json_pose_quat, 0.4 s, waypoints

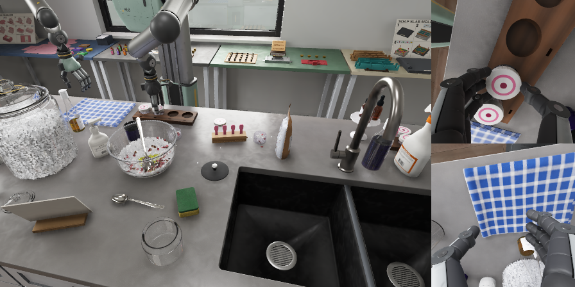R 398 -243 1057, 0 0 -100, -22 98 0, 78, tips 0 -50 145, 23 46 147, 0 46 147, -23 47 147. L 266 136 959, -1 2 -100, 81 58 0, 54, tips 0 36 144, 23 -27 146, 0 -35 146, -23 -24 146. Base. Camera 1113 936 1597, -69 -38 -62, -47 88 -3
{"right": {"position": [0.398, -0.243, 1.057], "rotation": [0.001, -0.112, 0.994, 0.001], "gripper": 0.078, "thumb": [0.000, -0.050, 0.145], "index": [0.023, 0.046, 0.147], "middle": [0.000, 0.046, 0.147], "ring": [-0.023, 0.047, 0.147]}, "left": {"position": [0.266, 0.136, 0.959], "rotation": [0.009, -0.458, -0.889, -0.007], "gripper": 0.054, "thumb": [0.000, 0.036, 0.144], "index": [0.023, -0.027, 0.146], "middle": [0.000, -0.035, 0.146], "ring": [-0.023, -0.024, 0.146]}, "base": [0.000, 0.000, 0.000]}

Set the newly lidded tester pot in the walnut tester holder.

{"right": {"rotation": [-0.001, -0.112, 0.994, 0.000], "thumb": [0.000, -0.049, 0.145], "middle": [0.000, 0.047, 0.147], "ring": [-0.023, 0.046, 0.147]}, "left": {"position": [0.265, 0.136, 0.960], "rotation": [0.009, -0.458, -0.889, -0.008], "gripper": 0.041, "thumb": [0.000, 0.037, 0.144], "index": [0.023, -0.028, 0.146], "middle": [0.000, -0.036, 0.146], "ring": [-0.023, -0.025, 0.146]}}
